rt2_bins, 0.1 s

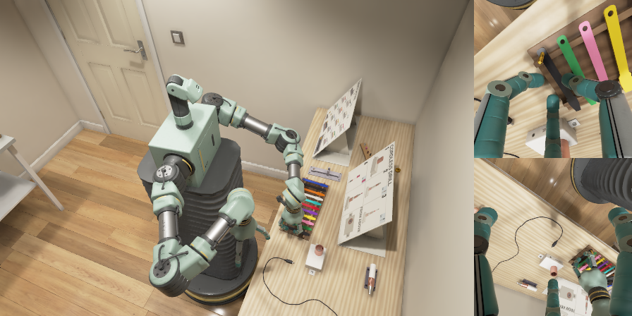R 343 -303 1067, 0 0 -100, 0 100 0, 142, tips 0 -82 147, 71 41 147, -71 41 147. L 473 -68 841, 0 0 -100, 15 99 0, 27, tips 0 22 147, 19 -11 146, -19 -11 146. Base. Camera 560 -822 2101, -26 63 -73, 95 30 -8

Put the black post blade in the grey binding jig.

0 128 128 128 128 128 128 0 128 128 128 128 128 128 128 128 128 128 128 126 128 128 128 206 128 128 128 128 128 128 128 128 128 128 128 128
